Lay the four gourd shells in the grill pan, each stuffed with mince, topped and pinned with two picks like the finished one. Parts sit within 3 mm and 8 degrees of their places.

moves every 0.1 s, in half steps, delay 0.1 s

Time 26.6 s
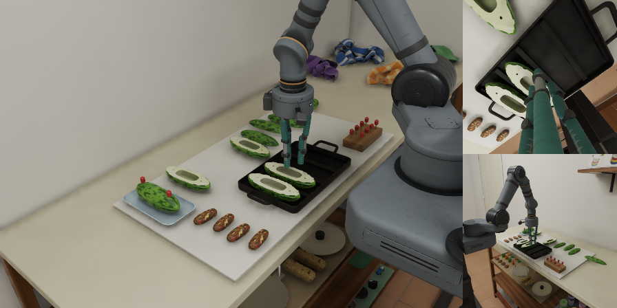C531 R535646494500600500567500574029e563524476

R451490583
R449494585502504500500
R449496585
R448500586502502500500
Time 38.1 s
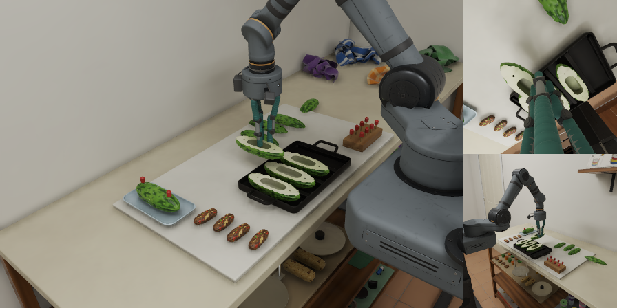C531 R521639507499600501564500577018e555527480

R605500524
R605502524500502498500
R605506524
R594514522
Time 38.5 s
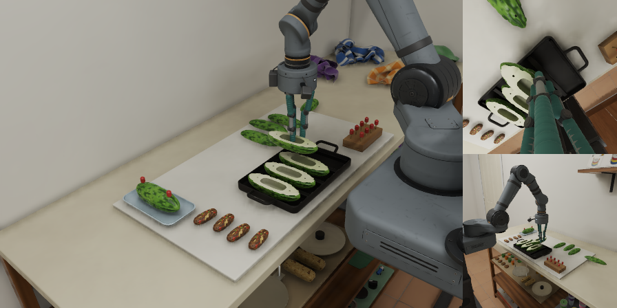C531 R540639512500600500565500576018e570524483

R579522519500502500500
R556528514
R530528506500502498500
R511520502
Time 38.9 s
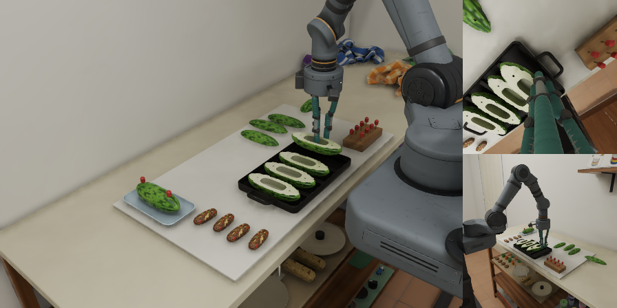C531 R558644516499600500566500575018e580524486

hold
hold
hold
hold
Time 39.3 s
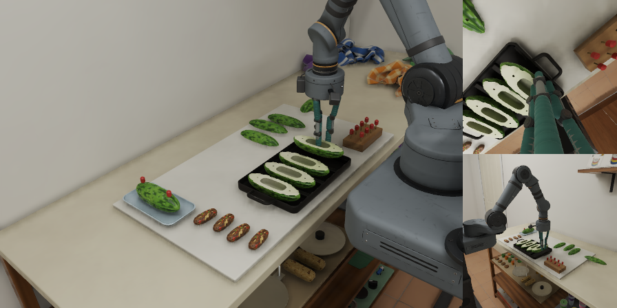C531 R559646517500600500566500575018e579525488

R496506501
R496510503
R498514502
R500516502
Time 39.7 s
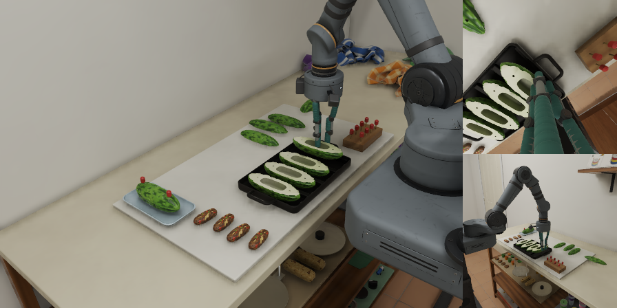C531 R559648517500600500566500575018e578526489

R500518500
R500518500
R500514500
R500508500
